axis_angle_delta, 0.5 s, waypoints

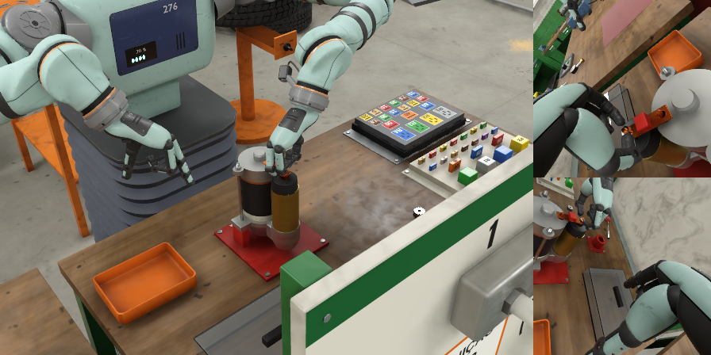R 454 -213 260, 0 0 -100, 76 65 0, 60, tips 13 -11 103, 13 88 104, 5 37 63. L 489 -1 187, 1 1 -100, -27 96 1, 6, tips 15 -26 90, 15 -53 92, 6 -36 61. Base. Camera 1133 -520 795, -64 48 -60, 62 79 -3

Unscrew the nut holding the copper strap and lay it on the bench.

right position: 0.1 0.0 0.0; rotation: -0.87 0.46 0.14 0.1; gripper: 6.0; thumb: 0.0 0.0 0.0; index: 0.0 0.1 0.0; middle: 0.0 0.0 0.0
left position: 0.0 -0.2 0.0; rotation: 0.00 0.01 -1.00 44.6; gripper: 0.1; thumb: 0.0 -0.4 0.0; index: 0.1 0.5 0.0; middle: 0.0 -0.1 0.1
base: 0.0 0.0 0.0
